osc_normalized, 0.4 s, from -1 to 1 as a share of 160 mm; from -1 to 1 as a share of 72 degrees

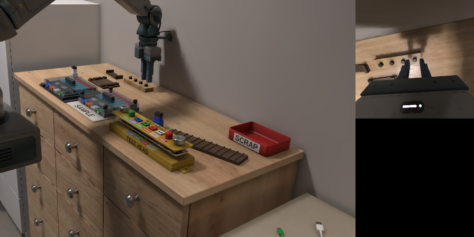R 698 156 948, 0 0 -100, -15 -99 0, 26. Base. Camera -175 -922 1336, 65 67 -36, 74 -67 7

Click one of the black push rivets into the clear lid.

[-0.005, 0.001, -0.097, 0.000, 0.000, 0.000, 0.53, 0.000, 0.000, 0.000]
